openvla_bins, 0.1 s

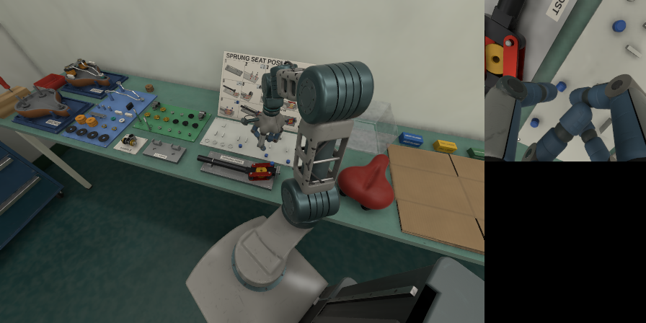R 100 -76 805, 0 61 79, 51 -68 53, 34, tips 0 -26 158, 20 0 151, 0 26 158, 21 0 123. Camera 1462, 0 -61 -79

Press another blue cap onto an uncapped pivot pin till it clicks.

128 130 130 119 137 122 54 128 128 128 128 128 128 128 128 128 128 128 126
